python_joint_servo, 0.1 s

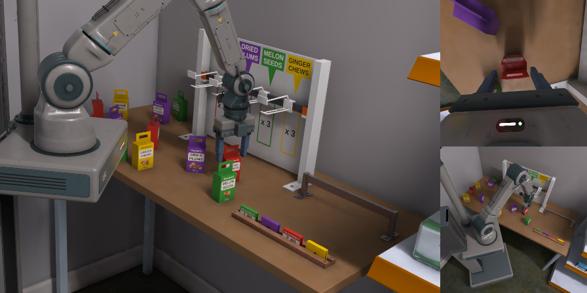R joints -26 40 5 113 0 26 -95, 466 249 85, 0 7 -100, 82 57 4, 72. Torso joints 565. Base. Camera 458 -1290 707, -2 93 -36, 100 5 8
arm.servo_j([-0.449, 0.701, 0.091, 1.964, -0.003, 0.446, -1.658])
arm.gripper.move(0.072)
torso.move(0.565)
base.move(0.000, 0.000, 0.000)

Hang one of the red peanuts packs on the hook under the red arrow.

arm.servo_j([-0.450, 0.712, 0.090, 1.964, -0.004, 0.432, -1.656])
